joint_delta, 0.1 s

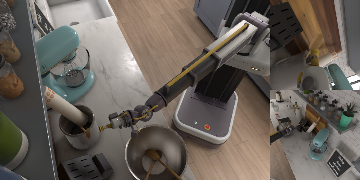R joints 26 87 132 152 -130 -17 47, 887 -448 223, 77 -62 14, -19 -1 98, 40. Torso joints 650. Camera 1151 -175 1012, -51 -24 -83, -41 91 0

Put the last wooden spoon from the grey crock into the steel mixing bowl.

R503505512511509508486460
